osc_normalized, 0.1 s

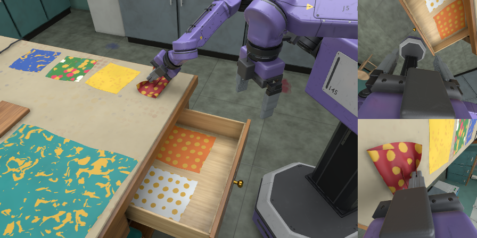R 606 -456 882, 47 -51 -72, 49 -53 69, 2. L 478 -12 1072, 0 0 -100, 0 -100 0, 94. Camera 816 384 1510, -24 -66 -71, -92 39 -4

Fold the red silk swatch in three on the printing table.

[-0.022, 0.030, 0.008, 0.000, 0.000, 0.000, 0.92, 0.000, 0.000, 0.000, 0.000, 0.000, 0.000, -1.00]
